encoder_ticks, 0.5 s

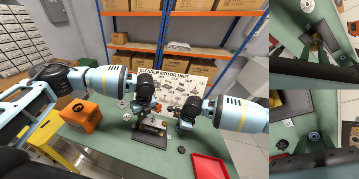R joints 112 37 -108 99 84 -71 -21, 497 -189 820, 0 -1 -100, 99 -10 0, 46. L joints 118 19 -98 100 93 -83 116, 459 33 931, -1 0 -100, 57 -82 0, 24. Torso joints 424. Base. Head 12 40. Camera 188 17 1343, 75 15 -64, 20 -98 0
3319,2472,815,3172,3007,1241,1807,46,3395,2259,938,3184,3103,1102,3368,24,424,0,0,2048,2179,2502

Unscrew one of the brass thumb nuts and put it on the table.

3314,2470,813,3168,3006,1245,1805,46,3403,2256,920,3183,3109,1118,3953,14,427,0,0,2048,2179,2502
